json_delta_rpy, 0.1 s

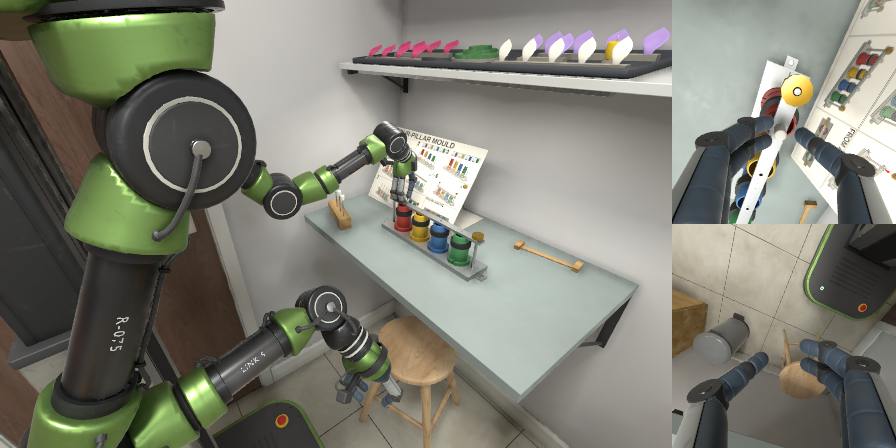R 272 -271 860, 10 -3 -99, -47 88 -8, 34, tips 0 -26 146, 12 25 146, -12 25 147. L 729 133 992, 8 0 -100, 97 25 8, 23, tips 0 21 145, 12 -19 146, -12 -20 147. Base. Camera 51 -568 1484, 43 74 -52, 84 -54 -8

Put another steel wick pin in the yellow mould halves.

{"left": {"position": {"x": -0.9, "y": 1.1, "z": 9.0}, "grip": 0.15, "thumb": {"thumb_x": 0.0, "thumb_y": -2.5, "thumb_z": -1.0}, "index": {"index_x": 0.0, "index_y": 2.9, "index_z": -1.0}, "middle": {"middle_x": 0.0, "middle_y": 3.0, "middle_z": -1.0}}}
